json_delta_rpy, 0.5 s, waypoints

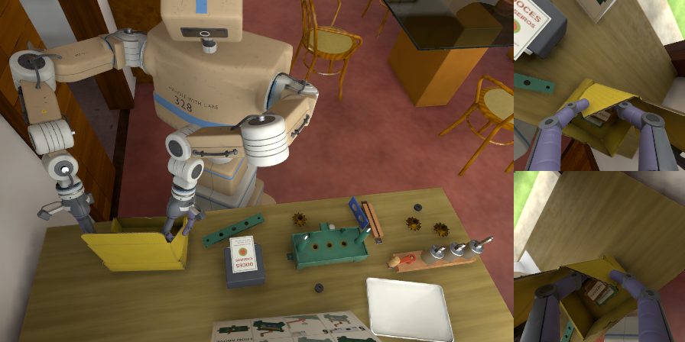R 546 -134 192, 36 25 -90, -33 -87 -37, 30, tips 0 -24 146, 0 23 146. L 444 89 192, 43 0 -90, 85 -32 41, 30, tips 0 24 146, 0 -23 147. Base. Camera 703 392 1047, -54 -17 -82, -38 93 5

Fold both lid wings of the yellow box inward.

{"right": {"position": {"x": -7.0, "y": 11.3, "z": 0.0}, "rotation": {"roll": 5.8, "pitch": 5.6, "yaw": -16.7}, "grip": 0.12, "thumb": {"thumb_x": 0.0, "thumb_y": 1.6, "thumb_z": -0.5}, "index": {"index_x": 0.0, "index_y": -2.6, "index_z": -0.5}}, "left": {"position": {"x": 3.5, "y": -14.3, "z": 0.1}, "rotation": {"roll": -7.8, "pitch": 0.8, "yaw": 16.0}, "grip": 0.23, "thumb": {"thumb_x": 0.0, "thumb_y": -0.7, "thumb_z": -0.2}, "index": {"index_x": 0.0, "index_y": 1.3, "index_z": 0.0}}}
